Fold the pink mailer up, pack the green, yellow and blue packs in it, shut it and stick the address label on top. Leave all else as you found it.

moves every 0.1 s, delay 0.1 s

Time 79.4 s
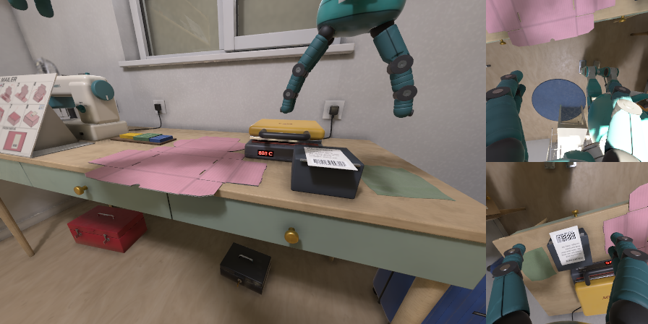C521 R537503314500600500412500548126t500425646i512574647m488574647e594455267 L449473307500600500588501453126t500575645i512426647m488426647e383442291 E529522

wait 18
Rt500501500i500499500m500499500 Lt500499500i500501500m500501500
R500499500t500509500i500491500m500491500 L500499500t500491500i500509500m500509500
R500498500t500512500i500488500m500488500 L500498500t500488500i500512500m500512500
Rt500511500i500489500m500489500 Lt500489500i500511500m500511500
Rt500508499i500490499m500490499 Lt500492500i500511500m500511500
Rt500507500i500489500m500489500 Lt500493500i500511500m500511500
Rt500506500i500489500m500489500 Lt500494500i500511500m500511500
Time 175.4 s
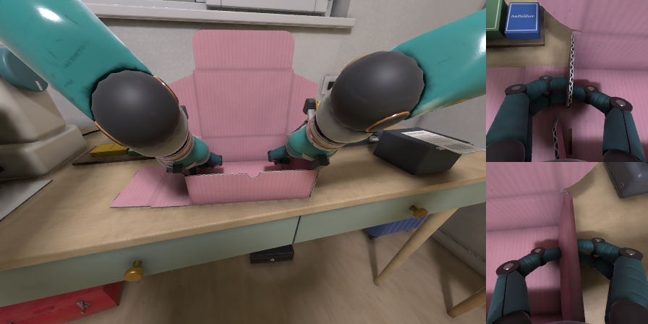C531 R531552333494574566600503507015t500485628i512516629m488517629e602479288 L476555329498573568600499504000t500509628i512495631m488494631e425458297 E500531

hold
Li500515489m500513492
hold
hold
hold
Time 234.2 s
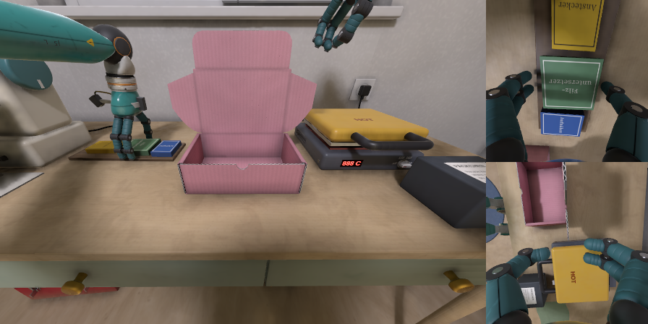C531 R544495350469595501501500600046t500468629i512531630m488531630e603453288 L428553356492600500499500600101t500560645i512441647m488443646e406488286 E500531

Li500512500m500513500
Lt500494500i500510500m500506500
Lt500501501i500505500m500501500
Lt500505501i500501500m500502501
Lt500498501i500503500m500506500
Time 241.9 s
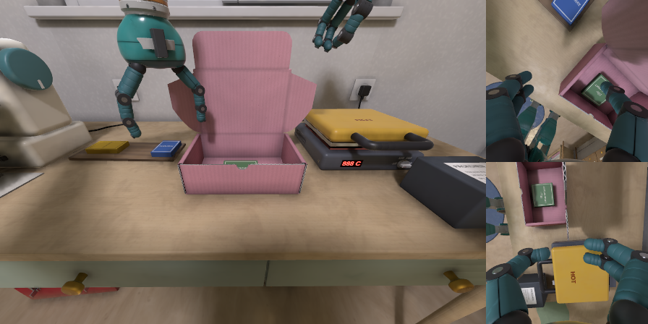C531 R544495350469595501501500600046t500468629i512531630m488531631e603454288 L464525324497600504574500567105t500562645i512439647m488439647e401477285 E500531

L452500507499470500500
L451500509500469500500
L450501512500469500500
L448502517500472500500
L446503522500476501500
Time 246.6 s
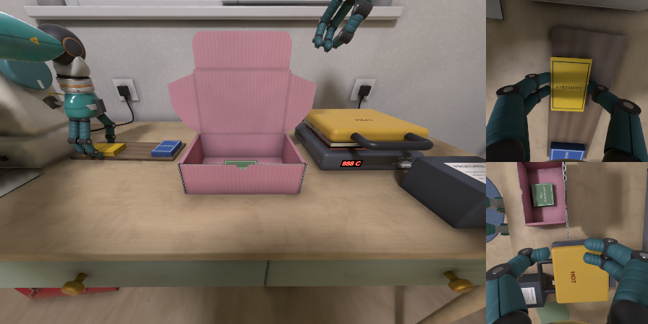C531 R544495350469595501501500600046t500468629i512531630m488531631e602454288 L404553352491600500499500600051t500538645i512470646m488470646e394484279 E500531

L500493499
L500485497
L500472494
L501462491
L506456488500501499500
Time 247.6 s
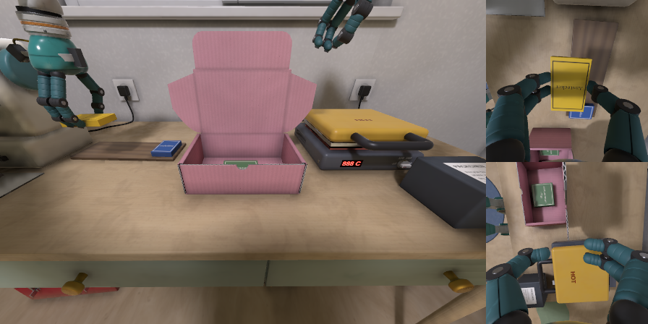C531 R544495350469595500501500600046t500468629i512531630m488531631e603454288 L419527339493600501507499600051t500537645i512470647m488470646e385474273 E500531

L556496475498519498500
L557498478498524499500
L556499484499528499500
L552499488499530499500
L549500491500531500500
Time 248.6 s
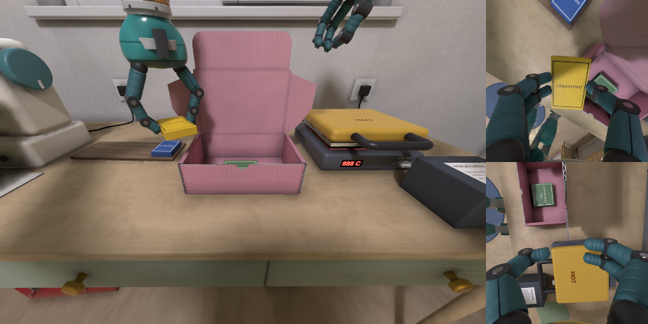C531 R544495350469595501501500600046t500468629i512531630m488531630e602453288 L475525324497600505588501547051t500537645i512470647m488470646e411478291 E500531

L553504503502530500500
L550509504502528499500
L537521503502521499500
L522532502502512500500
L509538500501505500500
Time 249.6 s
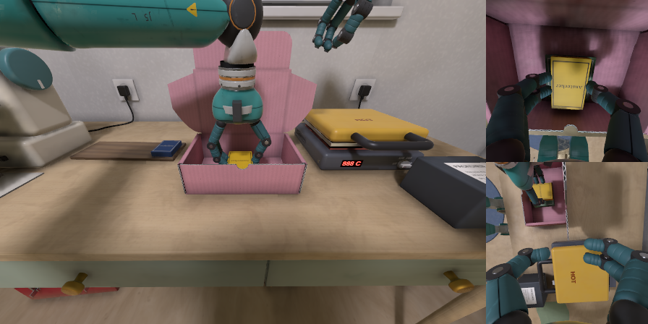C531 R544495350469595501501500600046t500468629i512531630m488531631e602453288 L501549326500600509600500499051t500537645i512470647m488470646e430489294 E500531

hold
L499505499
hold
hold
L500500500500500500500
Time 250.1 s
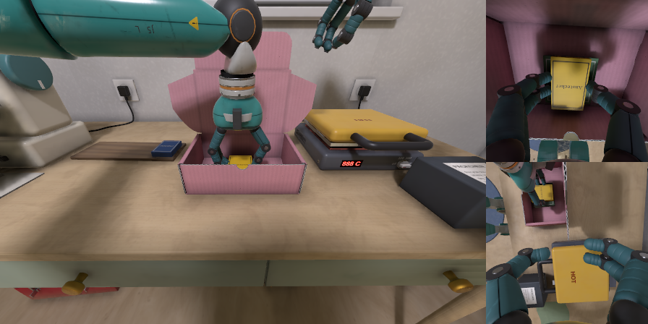C531 R544495350469595501501500600046t500468629i512531630m488531631e602454289 L501550326500600509600500499051t500537645i512470647m488470646e430489294 E500531

hold
hold
hold
L500500500
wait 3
Lm500509499
L500502500t500494499i500505499m500504499
L499504500t500501500i500499500m500500499
L499505499t500502500i500498500m500498500
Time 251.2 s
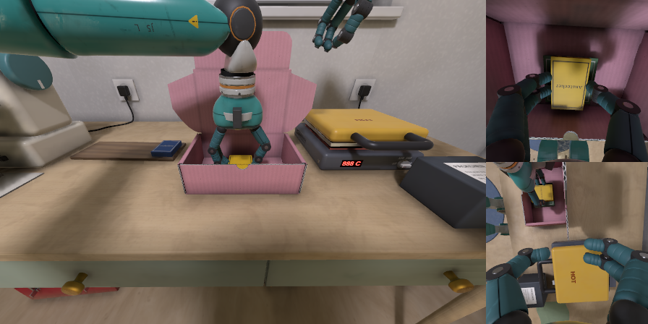C531 R544495350469595501501500600046t500468629i512531630m488531631e602453288 L501550326500600509600500499051t500538645i512470647m488469646e430489294 E500531

Lt500503500i500497500m500497500
Lt500503500i500496500m500496501
Lt500508500i500489500m500487501
Lt500515500i500481500m500476501
Lt500520500i500475500m500463499
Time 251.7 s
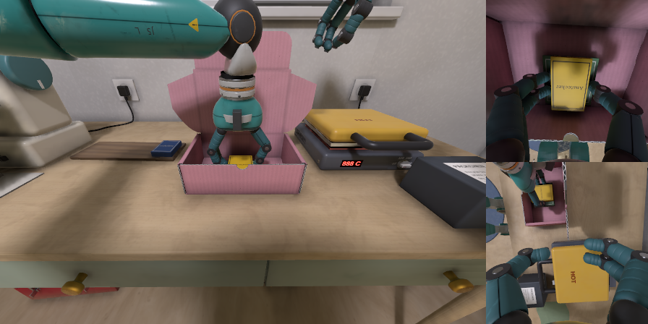C531 R544495350469595501501500600046t500468629i512531630m488531631e602454288 L501550325500600509600500498064t500545646i512462647m488466646e430489294 E500531

Lt500516500i500480500m500462497
L499501501500500500500t500508500m500486499
Lm500502500
Lm500508502
Lm500506501
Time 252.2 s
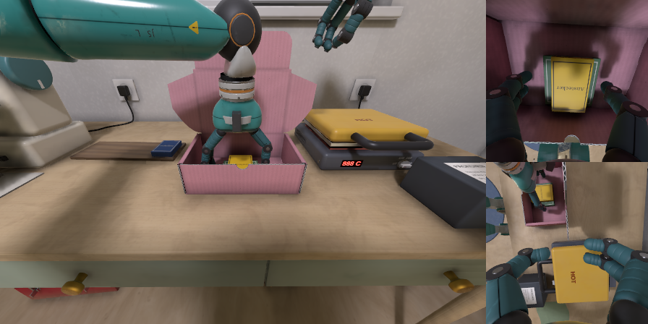C531 R544495350469595501501500600046t500468629i512531630m488531631e602453288 L501551325500600509600500499108t500562646i512439647m488435646e430489294 E500531

hold
hold
L500499500
L500488500
L501471500
L500460500
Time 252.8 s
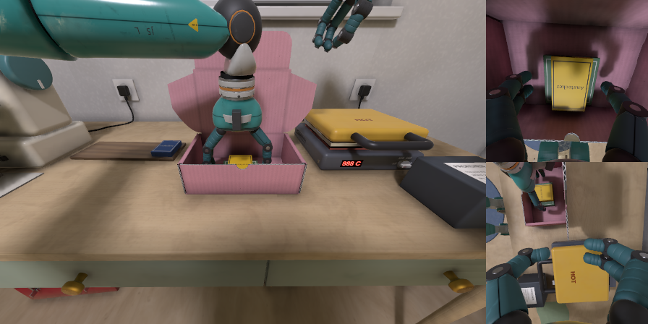C531 R544495350469595501501500600046t500468629i512531630m488531630e602453288 L501547325500600509600500498106t500562646i512439647m488439646e430486295 E500531

L498457499500499500500
L488460499499493500500
L474466498498485500500
L462478497498478500500
L453490497498474500500
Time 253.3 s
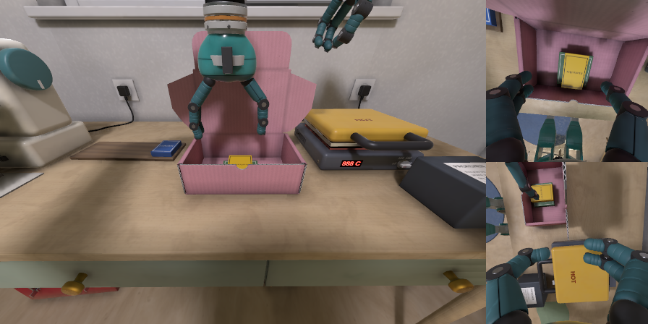C531 R544495350469595501501500600046t500468629i512531630m488531631e602453288 L493527325499600508599500514106t500562646i512439647m488439646e421477295 E500531

L451498498498472500500
L452500499498471500500
L455500501499471500500
L458500502499471500500
L461500504499471500500
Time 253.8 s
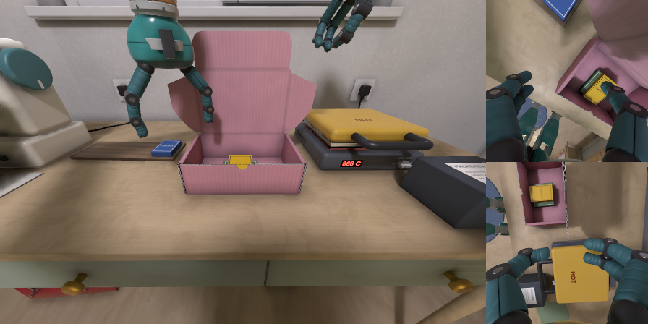C531 R544495350469595501501500600046t500468629i512531630m488531631e603454288 L468525324497600504578500563106t500562646i512439647m488439646e402477286 E500531

L463500506499471500500
L464500509500471499500
L466501511500471499500
L471502519500472499500
L477504529499473498500
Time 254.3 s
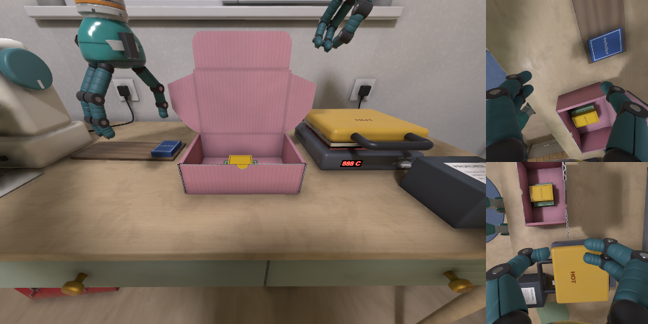C531 R544495350469595501501500600046t500468629i512531630m488531630e603454288 L449526329497600501534500594106t500562646i512439647m488439646e393476280 E500531

L490507540499479497500
L505509549500487497500
L510508539501494498500
L506503518
hold
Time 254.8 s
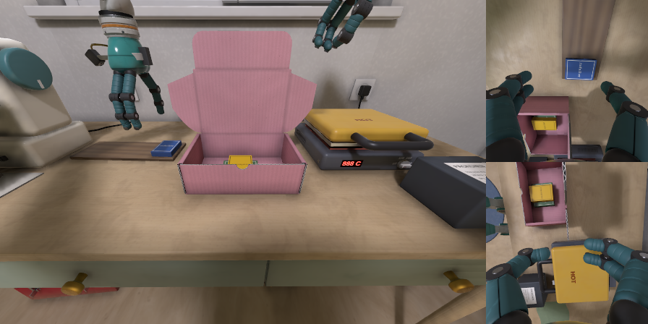C531 R544495350469595500501500600046t500468629i512531630m488531630e602453288 L447529349501600499506501600106t500562646i512439647m488439646e403477287 E500531

hold
L501503500
L502517503
L502531504
L501535504
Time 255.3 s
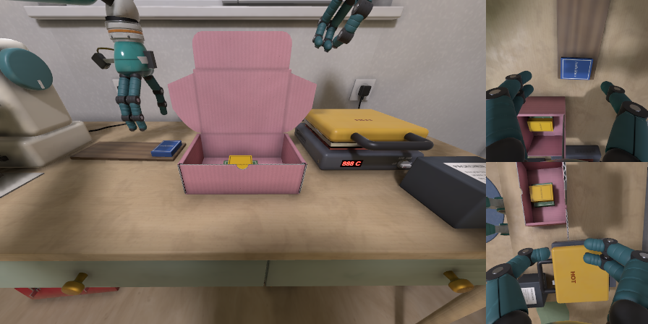C531 R544495350469595501501500600046t500468629i512531630m488531630e602454288 L447534350501600500507500600106t500562646i512439647m488439646e405480287 E500531

L501531505
L501525506
L501520505
L501516503
L500513502
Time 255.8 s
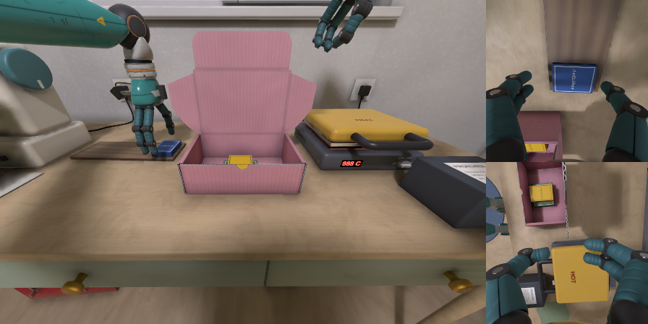C531 R544495350469595501501500600046t500468629i512531630m488531631e602453288 L448548352502600500507500600106t500562646i512439647m488439646e409486288 E500531

L500511501
L499510501
L500506500
hold
hold
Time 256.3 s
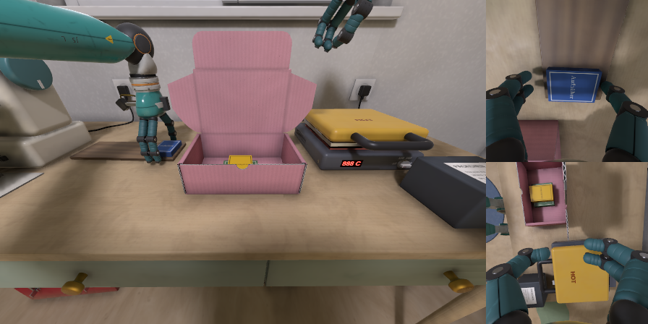C531 R544495350469595501501500600046t500468629i512531630m488531630e602454288 L448553353502600500507500600106t500562646i512439647m488439646e409488288 E500531

hold
Lt500493500i500507500m500509500
Lt500489500i500511500m500512500
Li500511500m500512500
Lt500493500i500511500m500512500
Lt500495500i500511500m500511500
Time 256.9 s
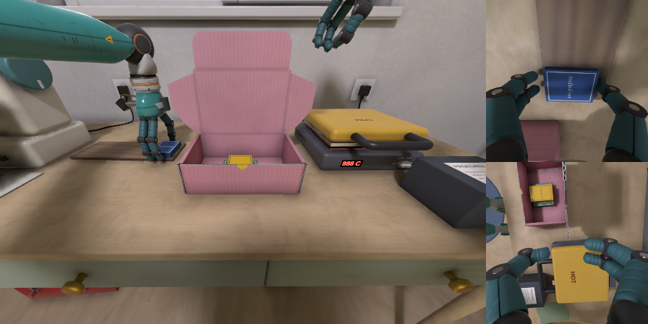C531 R544495350469595501501500600046t500468629i512531630m488531630e602454288 L448553353502600500507500600084t500552646i512451647m488452646e409488288 E500531

Lt500495500i500509500m500505500
Lt500493500i500504500m500504500
Lt500502500i500501500m500502500
Lt500497500i500505499m500507500
Lt500491500i500509499m500510499
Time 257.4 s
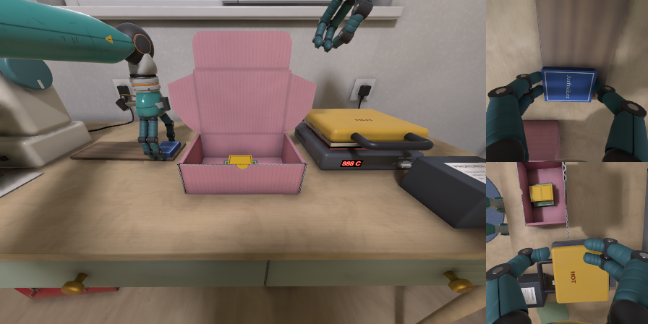C531 R544495350469595501501500600046t500468629i512531630m488531631e602454288 L448553353502600500507500600076t500550646i512457647m488458647e409488288 E500531

Lt500488500i500509499m500510499
Lt500484499i500512499m500513499
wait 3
L500493499
L500484497
L500472494
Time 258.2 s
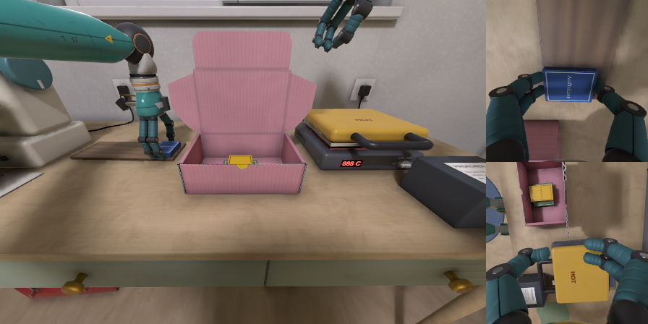C531 R544495350469595501501500600046t500468629i512531630m488531631e602453288 L448551352502600500507500600072t500549646i512459646m488460647e408486287 E500531

L500463491
L498458487
L496459480499502501500
L492467468499504502500
L491476458500507503500
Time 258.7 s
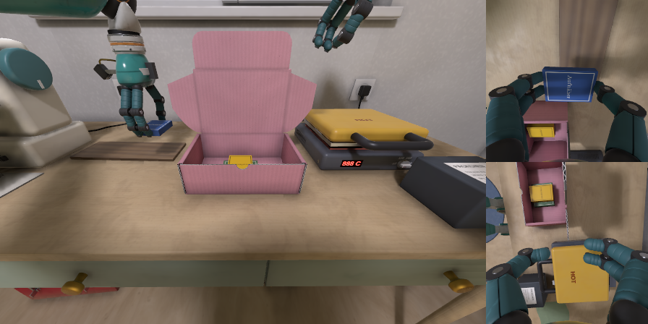C531 R544495350469595501501500600046t500468629i512531630m488531631e602453288 L447531344500600500509500600072t500549646i512459646m488460647e398478284 E500531

L502486459500516503500
L516493466499525503500
L527499477499529502500
L533499486499530501500
L536500491499530500500
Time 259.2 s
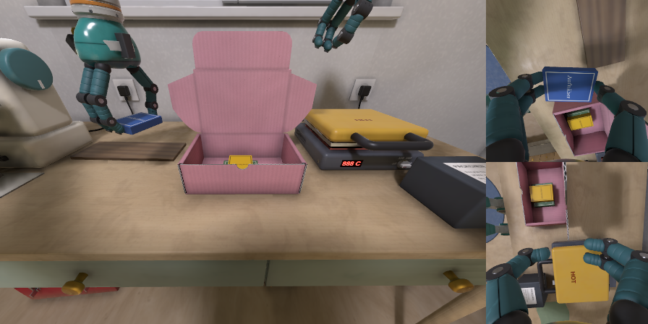C531 R544495350469595501501500600046t500468629i512531630m488531630e602454288 L453525327496600502546500589072t500549646i512459646m488460647e395476282 E500531

L538500493500530500500
L540501495500529500500
L542500497500529500500
L544500499501529500500
L547500501502529500500
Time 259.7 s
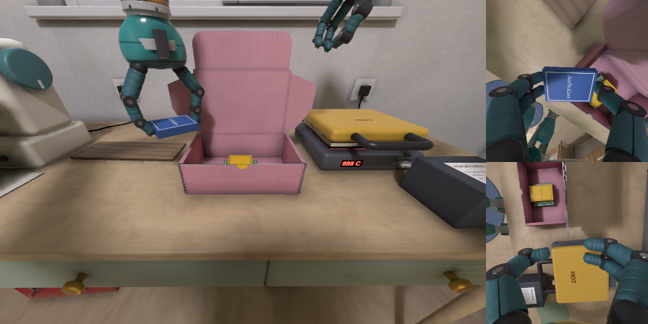C531 R544495350469595501501500600046t500468629i512531630m488531631e602453288 L474525324497600504586501551072t500549646i512459646m488460647e410477290 E500531

L550501502502529500500
L550504503502528500500
L541515503502523500500
L530526503501517500500
L515534502501509500500
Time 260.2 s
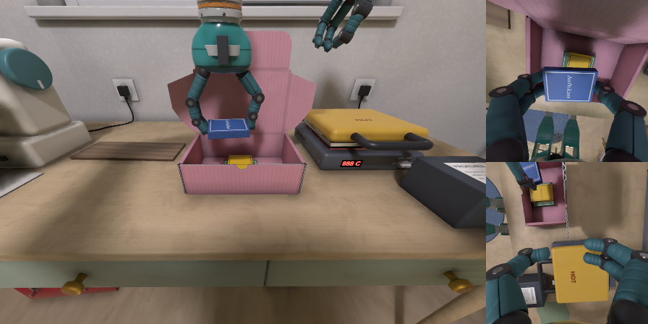C531 R544495350469595501501500600046t500468629i512531630m488531631e602454288 L498530325499600508600501504072t500549646i512459646m488460647e429479296 E500531

L504535501501503499500
L500529500
L500521500
L500515500500500500500
L499511499
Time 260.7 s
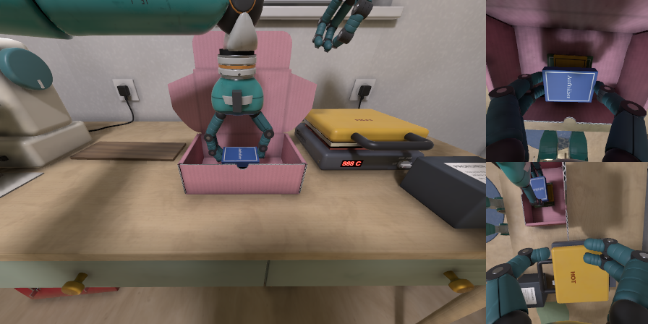C531 R544495350469595501501500600046t500468629i512531630m488531630e602453288 L501545326500600509600500499072t500549646i512459646m488460647e430486295 E500531

L500506500
hold
hold
L500500500
hold
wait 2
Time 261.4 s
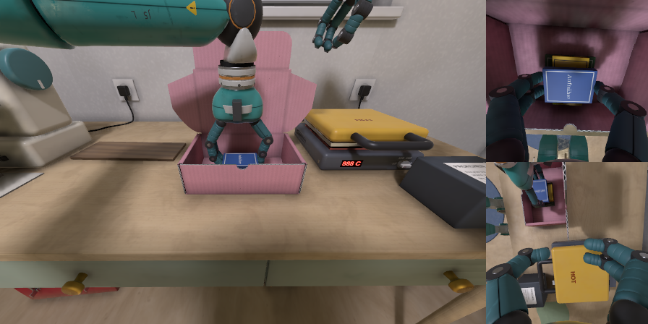C531 R544495350469595501501500600046t500468629i512531630m488531630e602454288 L501546325500600508600500499072t500548646i512459647m488460647e430487295 E500531

L500500500500500500500
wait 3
Lt500486499i500511499
L500501500t500494500i500505500m500506500
Lt500501500i500499500m500499500
Lt500501500i500498500m500498500
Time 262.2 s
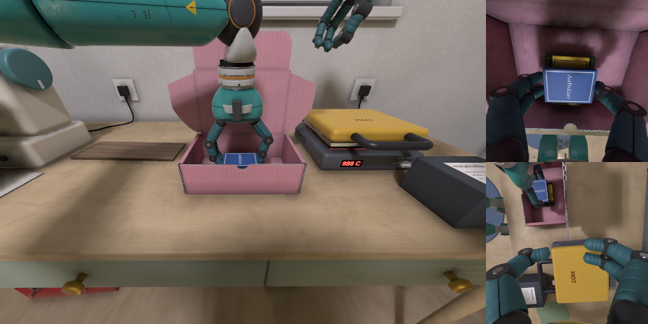C531 R544495350469595501501500600046t500468629i512531630m488531630e602454288 L501546325501600508600500499074t500550645i512458647m488459647e430487295 E500531

L500501500t500502500i500497500m500497500
Lt500503500i500496500m500496500
Lt500503500
Li500496500m500496500
Lt500498500i500496500m500496500
Li500497500
hold
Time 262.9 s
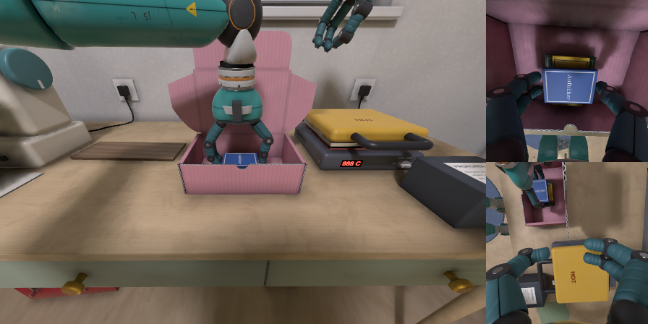C531 R544495350469595501501500600046t500468629i512531630m488531631e602453288 L501547325500600508600500499083t500551645i512451647m488452647e430487295 E500531

hold
Lt500499500
L500489500
L500471500
L498459500501501500500
L495457499501502500500
L486458498501506500500
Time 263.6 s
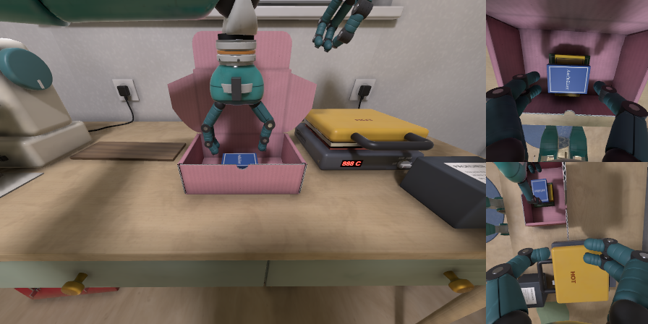C531 R544495350469595501501500600046t500468629i512531630m488531631e602454288 L501534325501600510600500498082t500551645i512451647m488451647e428479296 E500531

L475461496502512499500
L464465495504516499500
L457469495505519499500
L454471494505520499500
L453472494505520499500
